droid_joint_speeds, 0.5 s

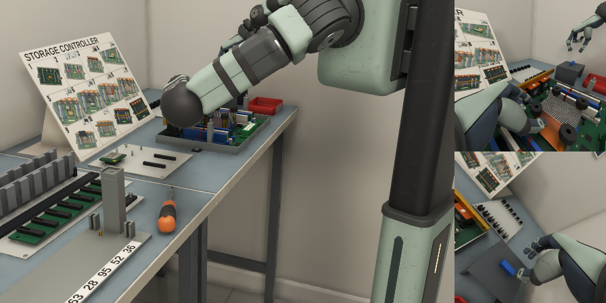R joints 117 15 4 68 -10 -16 -30, 673 -248 137, 1 -1 -100, 94 35 1, 28, tips 13 19 104, 20 60 106, 5 59 105, -8 34 55. L joints 43 41 118 98 25 16 -58, 530 25 61, -5 -77 -64, -100 7 0, 21, tips 13 -16 104, 13 -63 106, 6 -37 62, -9 -34 55. Torso joints 805. Base. Camera -434 1052 481, 61 -71 -36, -75 -66 2

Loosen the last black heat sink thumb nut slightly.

[0.00, 0.00, 0.00, -0.01, 0.00, 0.00, 0.00, 0.64, 0.000, 0.000, 0.000, 0.000, 0.000, 0.000, 0.000, 0.000, 0.000, 0.000, 0.000, 0.000, 0.10, -0.02, -0.03, -0.13, 0.12, -0.23, -0.04, 0.82, 0.000, -0.009, -0.001, 0.000, 0.012, 0.000, 0.000, 0.000, 0.000, 0.000, 0.000, 0.000, 0.000, 0.000, 0.000, 0.000]
